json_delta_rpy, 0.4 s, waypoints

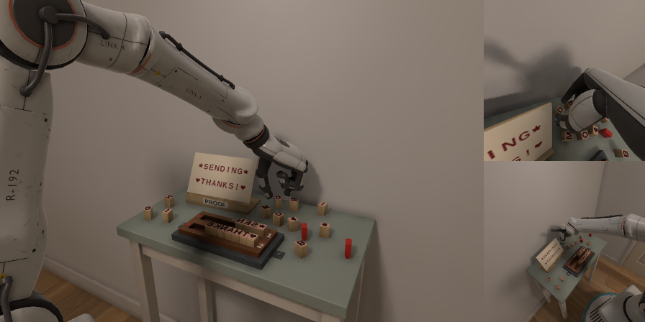R 687 148 870, 9 18 -98, 91 -42 0, 17, tips 22 39 176, 22 94 178, 9 62 104, -14 57 93, -30 56 84. Base. Camera 115 -397 1238, 60 73 -33, 77 -64 -3

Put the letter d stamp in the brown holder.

{"arm": {"position": {"x": 0.1, "y": 0.3, "z": -9.9}, "rotation": {"roll": 0.0, "pitch": -0.1, "yaw": 0.0}, "grip": 0.02, "thumb": {"thumb_x": -0.1, "thumb_y": 10.6, "thumb_z": 0.5}, "index": {"index_x": 0.8, "index_y": -11.6, "index_z": 0.0}, "middle": {"middle_x": -0.1, "middle_y": 0.0, "middle_z": 1.3}, "ring": {"ring_x": -0.4, "ring_y": 0.0, "ring_z": 0.5}, "little": {"little_x": 0.6, "little_y": 0.0, "little_z": 0.5}}}
